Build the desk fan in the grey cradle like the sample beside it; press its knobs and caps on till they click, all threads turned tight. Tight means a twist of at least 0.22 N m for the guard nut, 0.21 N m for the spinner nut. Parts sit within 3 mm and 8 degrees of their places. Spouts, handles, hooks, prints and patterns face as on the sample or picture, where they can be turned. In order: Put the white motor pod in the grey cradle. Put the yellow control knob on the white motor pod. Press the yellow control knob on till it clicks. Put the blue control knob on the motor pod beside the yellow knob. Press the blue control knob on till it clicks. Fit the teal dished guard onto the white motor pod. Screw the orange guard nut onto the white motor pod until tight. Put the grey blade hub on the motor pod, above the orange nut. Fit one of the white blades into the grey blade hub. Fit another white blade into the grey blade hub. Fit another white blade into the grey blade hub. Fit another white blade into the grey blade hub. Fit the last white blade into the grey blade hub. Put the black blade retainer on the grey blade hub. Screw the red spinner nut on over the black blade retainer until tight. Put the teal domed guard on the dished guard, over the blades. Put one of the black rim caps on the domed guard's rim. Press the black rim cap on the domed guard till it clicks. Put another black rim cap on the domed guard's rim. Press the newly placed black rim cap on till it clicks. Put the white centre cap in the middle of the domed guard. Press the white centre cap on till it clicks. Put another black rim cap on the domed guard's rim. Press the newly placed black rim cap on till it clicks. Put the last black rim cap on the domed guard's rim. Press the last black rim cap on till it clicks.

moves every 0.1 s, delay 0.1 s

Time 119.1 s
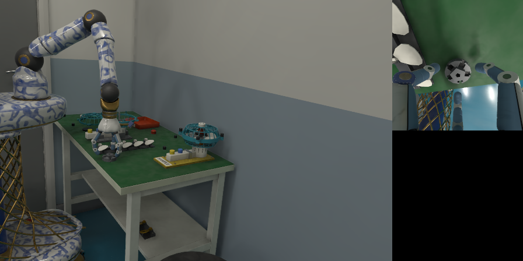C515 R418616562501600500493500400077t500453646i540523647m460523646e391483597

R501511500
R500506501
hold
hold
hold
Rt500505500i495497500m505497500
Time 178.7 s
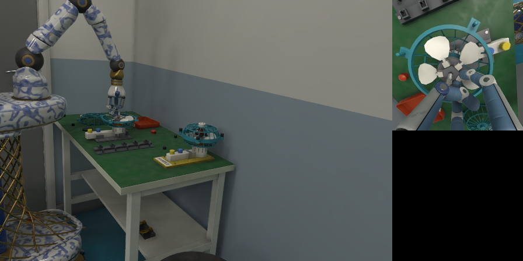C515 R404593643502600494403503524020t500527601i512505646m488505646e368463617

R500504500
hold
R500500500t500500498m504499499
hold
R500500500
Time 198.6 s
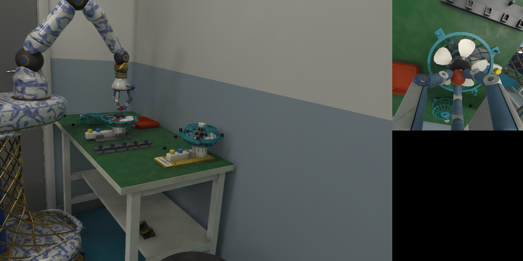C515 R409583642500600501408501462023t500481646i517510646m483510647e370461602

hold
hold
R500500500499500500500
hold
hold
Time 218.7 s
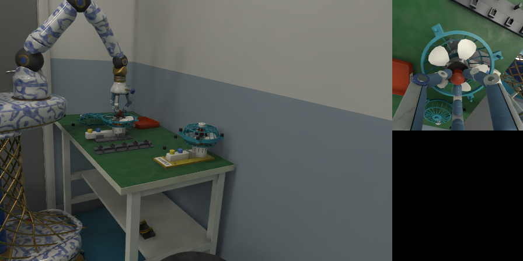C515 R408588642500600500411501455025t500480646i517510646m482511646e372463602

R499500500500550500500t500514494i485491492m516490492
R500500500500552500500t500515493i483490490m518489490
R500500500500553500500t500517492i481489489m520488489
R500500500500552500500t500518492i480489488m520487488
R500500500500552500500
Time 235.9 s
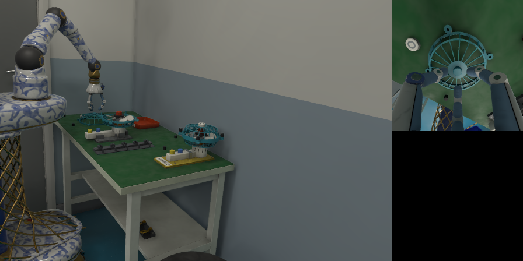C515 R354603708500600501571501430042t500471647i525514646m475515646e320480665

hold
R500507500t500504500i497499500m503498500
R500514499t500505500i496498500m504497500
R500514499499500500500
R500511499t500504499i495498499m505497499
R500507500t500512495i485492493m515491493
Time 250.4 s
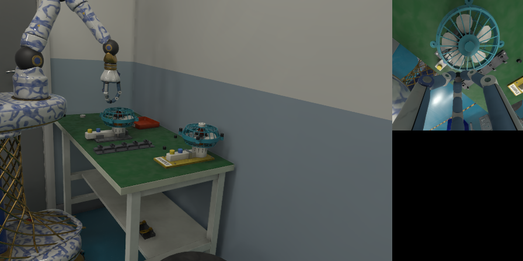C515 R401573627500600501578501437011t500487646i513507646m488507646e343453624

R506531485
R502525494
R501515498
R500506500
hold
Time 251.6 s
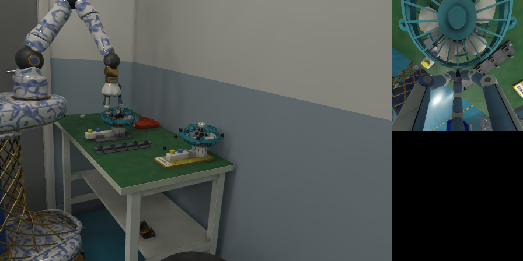C515 R405587618500600500577500437011t500487646i513507646m488507646e356459627

R500504500
R500504500e502504506
R500505500e502504506
R500505500e503503503
R500504500e503502501
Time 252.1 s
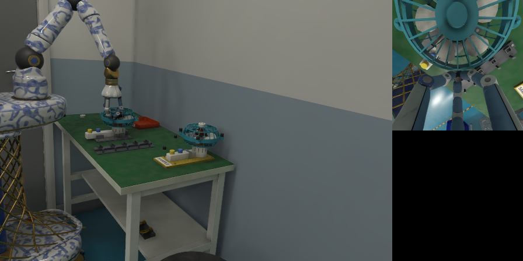C515 R405589618500600500577500437011t500487646i513507646m488507646e358461628

R500504500e504502501
R500505500e504502501
R500504500e503502500
R500499500e499500500
hold
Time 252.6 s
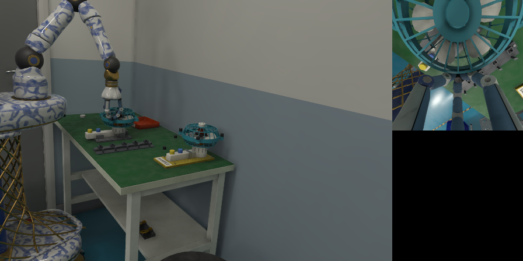C515 R405591618501600501577500437010t500488646i512507646m488507646e359461629

hold
hold
hold
hold
Rt500505498i492496496m507496496
Rt500501499i498499499m502499499
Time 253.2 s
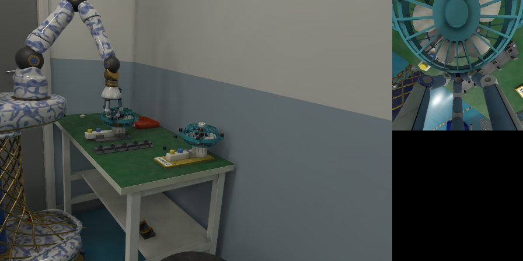C515 R405591618501600501577500437011t500487646i512507646m488506646e359461629

Rt500499500i501500500m499500500
Rt500499500i501501500m499501500
Rt500498500i502501500m499501500
Rt500498500i502501500m498501500
Rt500497500i502501500m498502500
Rm497502500
Rt500498500
Rt500498500
R500498500
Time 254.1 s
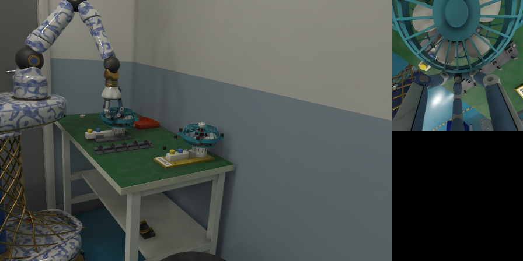C515 R405591618500600501577500437021t500482646i516509646m484509647e359461629

R499494500i501500500
R499489500
R500488500502500500500
R500490499504500499500
R500495499503500500500
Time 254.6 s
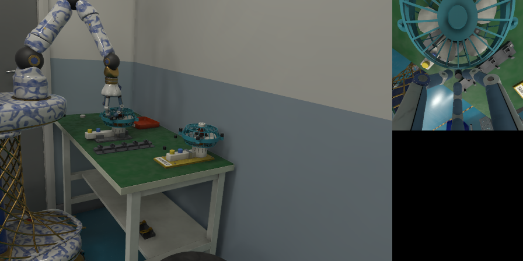C515 R404586618501600503577501436022t500481646i517509646m483510647e355458626

hold
hold
hold
R500500499503500499500t500502500i498499500m503498500
R500501499505500499500t500504500i496498500m504498500
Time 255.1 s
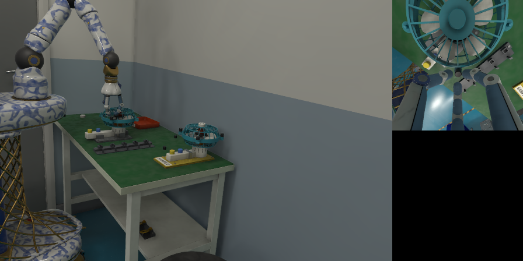C515 R404586618501600504577502437022t500481646i517509646m483510647e356458625

R500501499504500499500m504497500
R501501500504500500500t500504500i496498500m505497500
R500501500504500500500t500504500i496498500m505497500
R500501499504500499500t500504500i496498500m505497500
R500502499t500504500i496498500m505497499
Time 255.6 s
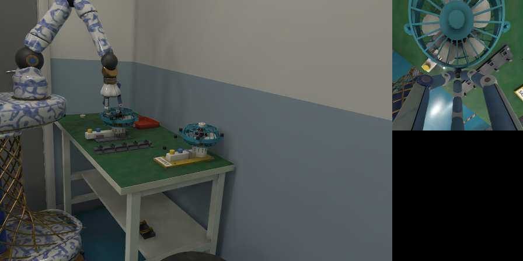C515 R405586618503599513577506437009t500487646i511506647m490506647e358457619

R500503500t500504500i496498500m505497499
R500504501t500504500i496498500m504498500
R500505502t500504500i496497500
R500506503t500505500i495497499
R500508505t500503499i495498498m503498499
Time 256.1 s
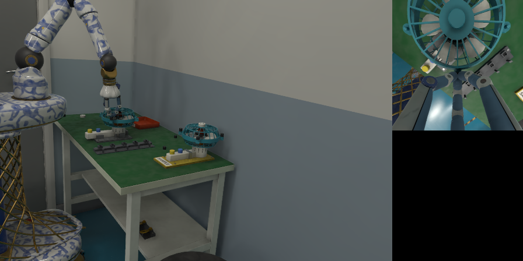C515 R405588618503599514577506437000t500491647i508504648m495503646e359458619

R500508505t500504497i493497496m504497498
Rt500504497
hold
Rt500504498i494497496m503498499
Rt500503498m503499500
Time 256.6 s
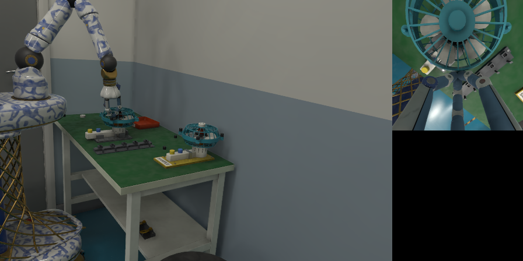C515 R405588618504599514577506437000t500491647i508503648m496502645e359458620

Ri494498497
R500495501t500501499i497499498m499500501
R499483500t500493500i504503499m491505502
R496473505500498500500t500487500i511507500m485509501
R491469515500494500500t500487500i512508500m486509500
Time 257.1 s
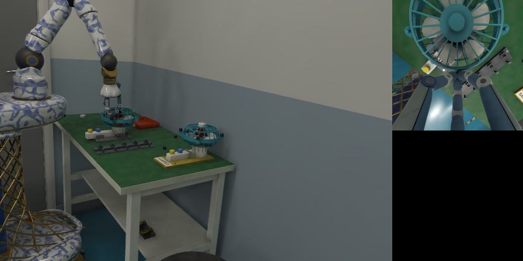C515 R405585619503599514577507437002t500489646i509504646m494504646e357456619

R485476530499488499500m490506500
R477486544498481498500
R471494552498476497500
R469500555498474497500m500499500
R468505553498472497500t500501500
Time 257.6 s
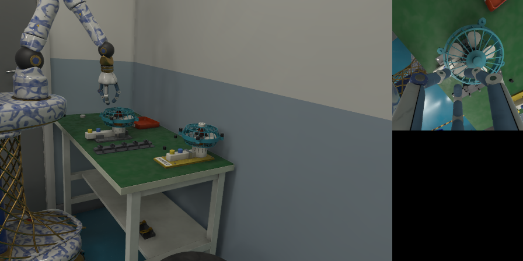C515 R394575641503599512594502465031t500476646i520511646m479512646e340451621

R466507552499470497500
R465510549499469498500
R464514549499468498500i499500500
R462517547499467498500
R461518545498466497500
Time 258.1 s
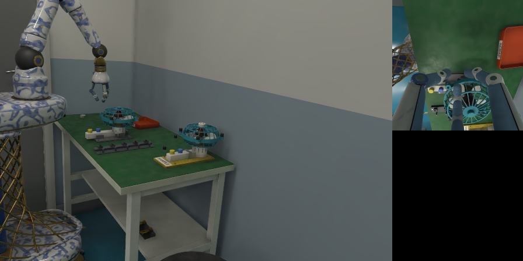C515 R377580667502600509599497517030t500477646i520512646m480511646e336453630

R460519544498466497500
R458520543499465498500
R456521540499464499500
R455521538499464499500
R454520537499464499500
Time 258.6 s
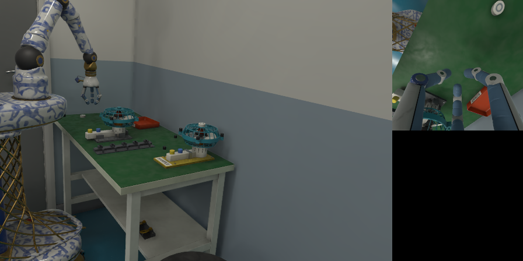C515 R352592693501600505561495579029t500477646i520511646m480511646e329464649

R453520535499464499500
R451521532498465500500
R449521529498466500500e479524524
R448521527499467500500
R447521525500469500500
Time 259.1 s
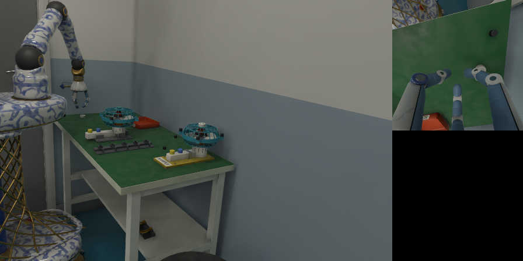C515 R328602711500600502505498600029t500477646i520511646m480511646e322474661

R452519520500474500500
R460515515500479500500
R472511510500486501500
R482507506500492501500
R492503503500496500500
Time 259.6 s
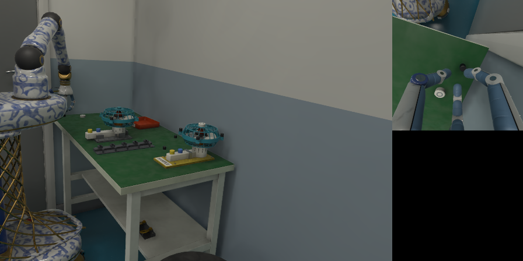C515 R305612721500600500460500592029t500477646i520511646m480511646e312486670

hold
R500500499
hold
hold
R500509499
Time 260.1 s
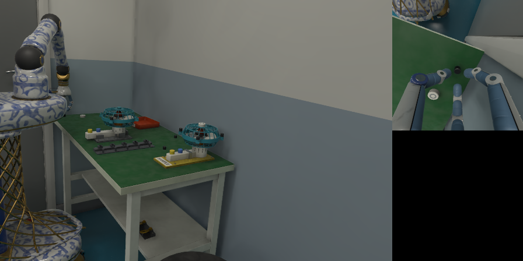C515 R302613722500600500457500590029t500477646i520511646m480511646e311487670

R500518499501500501500
R500518500
R501512499
R500506499
R500501500
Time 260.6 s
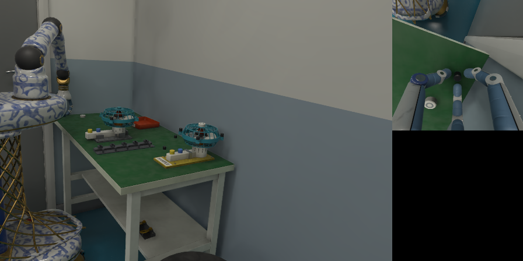C515 R302620722499600501457499590029t500477646i520511646m480511646e311492673

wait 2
Rt500502500i498499500m502499500
Rt500505500i496498500m504498500
Ri496498500
Rt500505500i496498500m504498500
Rt500505500i496497500m504498500
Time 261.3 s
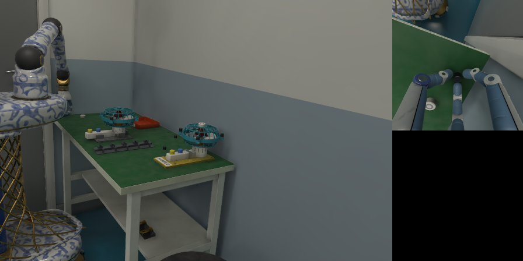C515 R302620722499600501457499590021t500482646i516510647m483510646e311492673

Rt500505500i496497500
Rt500505500i496497500m504498500
Rt500505500i495497500m504498500
Rt500502499i497498498m502499499
Rt500504497i493496495m506496496
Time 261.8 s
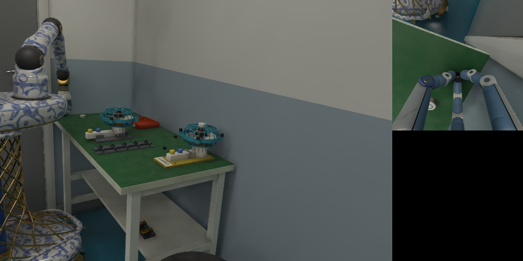C515 R302620722499600501457499590012t500487647i513507648m486508647e311492673

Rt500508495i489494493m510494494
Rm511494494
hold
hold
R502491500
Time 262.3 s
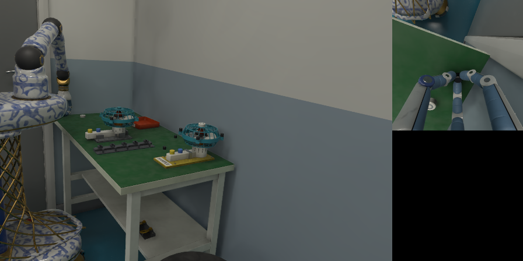C515 R302620722499600501457499590011t500488646i512507646m487507646e311492673

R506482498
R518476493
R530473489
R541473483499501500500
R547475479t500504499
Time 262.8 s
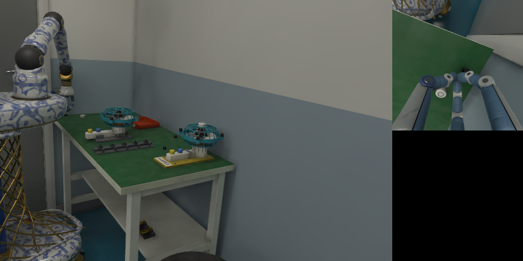C515 R310610719499600501457498590000t500492644i506504643m493504643e317483668

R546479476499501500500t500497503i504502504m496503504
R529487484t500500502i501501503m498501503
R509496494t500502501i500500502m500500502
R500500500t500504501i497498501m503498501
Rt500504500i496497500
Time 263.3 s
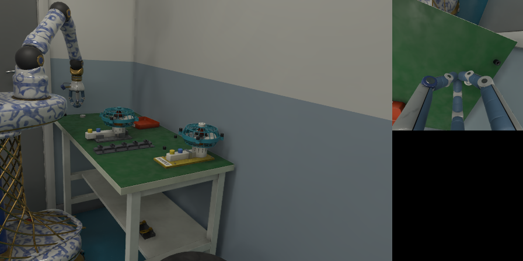C515 R327601710499600501458499591002t500493646i508505647m491505646e327473660

Rt500503500i496497500m504498500
R499498500t500496499i502501499m499501499
R498491501500499500500t500490499i507504498m494504499
R493489502500496500500t500486499i512507499m489506499
R482499507500491500500t500488500i511506500m489506500
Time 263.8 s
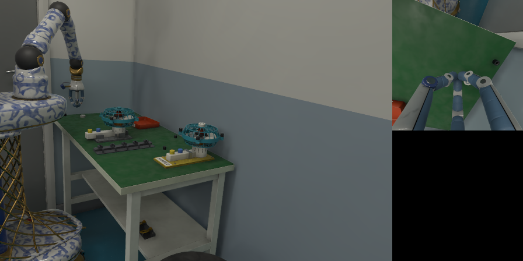C515 R327599710499600500457499590009t500487647i510506646m489507646e327472659

R471511512500485500500
R463521515500480500500
R462524515501479500500
R467521513501482500500
R475516509500487500500
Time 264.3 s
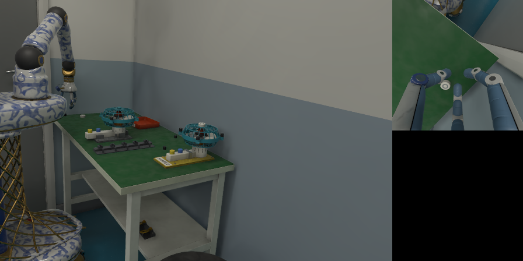C515 R311606717499600500433499575029t500477647i519511647m480512646e321480666

R484510506500492500500
R490505503501496500500
R496502501501498500500
hold
hold
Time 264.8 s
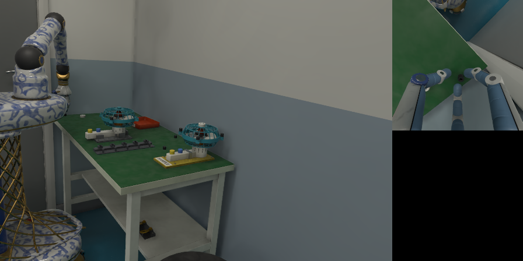C515 R303611720500600500423500564030t500477647i520511647m480512646e317486670

hold
Rt500505501i502501500m499501500
Rt500512496
Rt500516492
Rt500516491m499500500
Rt500515490
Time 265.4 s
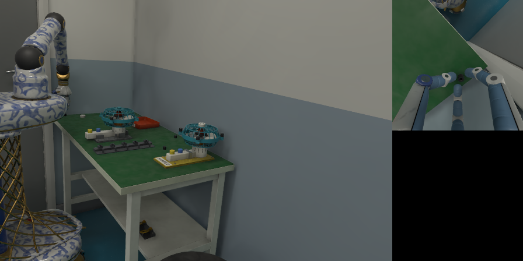C515 R303611720500600500423500564022t500491641i521512647m479512647e317486669

Rt500514489
Rt500513488
Rt500511490
Rt500509492
Rt500509487
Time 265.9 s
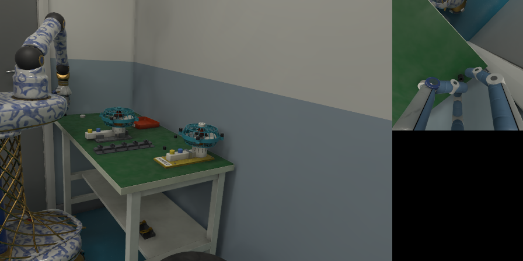C515 R303611720500600500423500564026t500514624i521512647m479512647e317486669

Rt500509490
Rt500509490
R500500500500500501500t500506492
R501501501502498506500
R502503502505496512500t500501497
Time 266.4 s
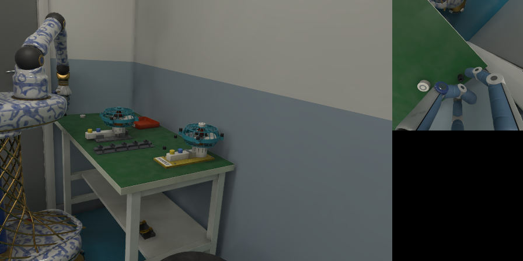C515 R303612720498600501423498564034t500526609i521512647m479512647e317486670

R503504502507495515500t500501497
R503504503508495517500t500501497
R502504503508494517500t500501497
R503504503508494517500t500500497
R503504503509495518500t500500497
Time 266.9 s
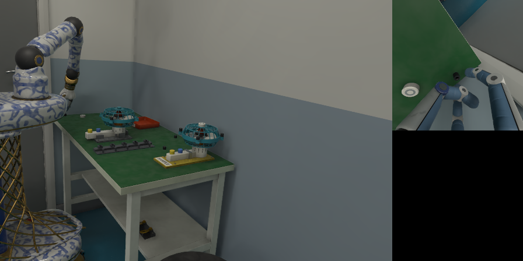C515 R304614722470595513422468553035t500527604i522512647m479512647e340489668

R503504503509495518500t500500497
R502504503510495517500t500500497
R502504504511495517500t500501498
R502504504511496517500t500501500
R503505504510496517500
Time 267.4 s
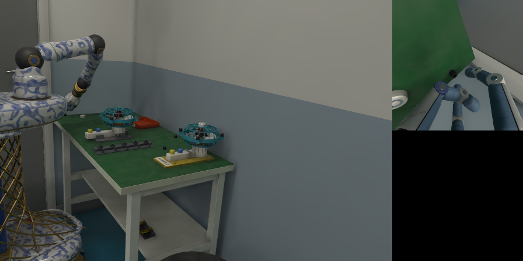C515 R304616724439575526434434536035t500528600i522512647m479512647e377514657

R502509503509497514500t500500502
R502513502507498510500t500500502
R501514501504499506500
R500512500
R499507499
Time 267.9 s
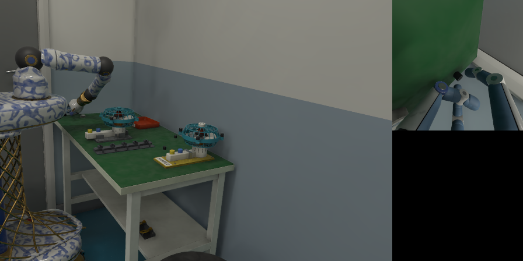C515 R305621726428561531444421526036t500528602i522512647m479512647e385534649

hold
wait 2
Ri496498501m504498501
Ri495497500m505497500
Ri494497500m505497500
Ri493496499m506496499
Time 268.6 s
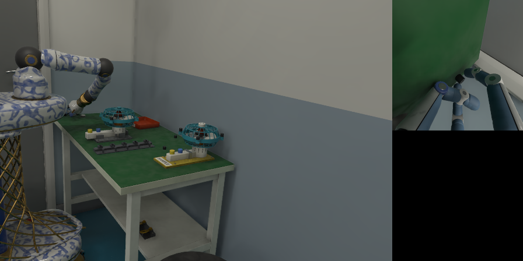C515 R305622725428561532444421526030t500528602i518510647m482510647e385536649

Ri493496498m507496498
Ri493496498m507496498
Ri492495496m508497497
Ri491496496
Ri492497496
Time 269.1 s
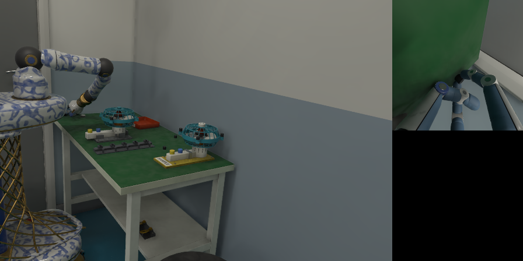C515 R305622725428561532444421526023t500528602i513507647m486507646e385536649

hold
hold
R501491500
R502483500500500498500
R506485496499499493500
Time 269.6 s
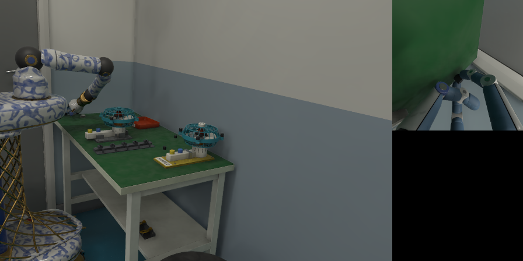C515 R305620725428562532444421526022t500528603i513506646m486506646e386535649

R511492492498499487500
R514496490497499484500
R515497490497499483500
R516498490497498482500
R515498490496498482500
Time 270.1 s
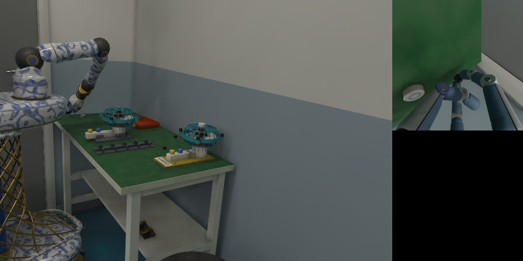C515 R312617721446580527425440528022t500528603i513506646m486506646e379511654

R515498491496498482500
R515498491496498482500
R515498490496498482500
R515497490496498482500
R515498490495498482500
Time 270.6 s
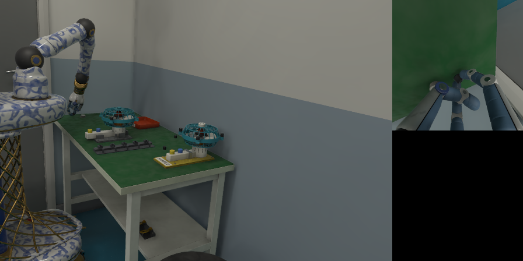C515 R321616715474595519409469528022t500528602i513506646m486506646e358490661

R515498491495498482500
R514498491495498482500
R514499490495498482500
R515499490495498482500
R515499490495498482500
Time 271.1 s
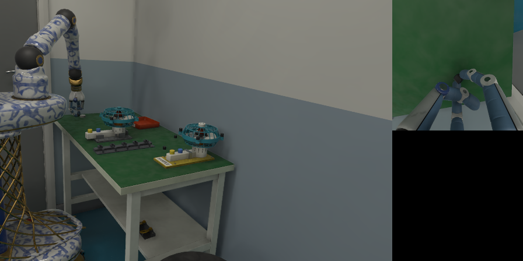C515 R331615708508599508403505525022t500528602i513506646m486506646e328480666

R515499490495498482500
R515500490494498481500
R515500490494498481500e454512502
R515500490494498482500e457515501
R515500490494498482500
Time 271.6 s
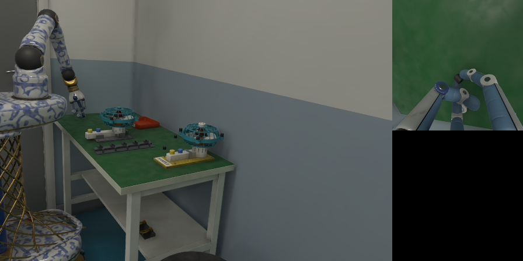C515 R339614703536593500408535520022t500528602i513506646m486506646e309483667

R515500490494498482500
R513502491494499484500
R512505492495499486500
R508508495497499491500
R502509498
